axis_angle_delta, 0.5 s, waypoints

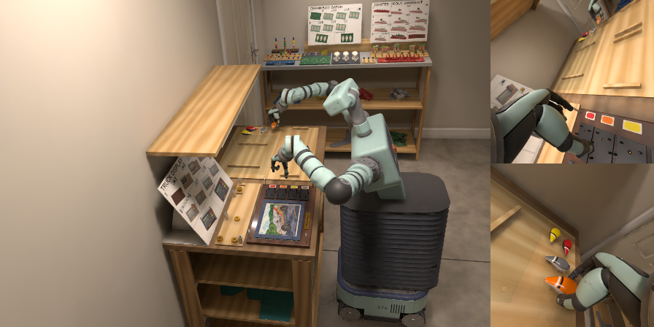R 594 -340 59, 0 0 -100, 90 -44 0, 18, tips 13 17 104, 13 59 105, 5 37 55. L 481 217 111, 0 0 -100, -82 58 0, 41, tips 13 -2 104, 12 -76 105, 6 -37 62. Base. Camera 223 1666 1085, 23 -82 -53, -97 -21 -10

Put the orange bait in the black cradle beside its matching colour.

right position: 0.0 0.2 0.1; rotation: -0.51 0.51 0.69 0.7; gripper: 0.4; thumb: 0.0 0.8 -0.2; index: 0.1 -0.8 -0.2; middle: 0.0 0.0 0.0
left position: 0.0 0.2 0.0; rotation: -0.99 -0.14 0.00 0.1; gripper: 4.2; thumb: 0.0 0.1 0.0; index: 0.0 0.0 0.0; middle: 0.0 0.0 0.0
base: -1.4 8.2 0.1
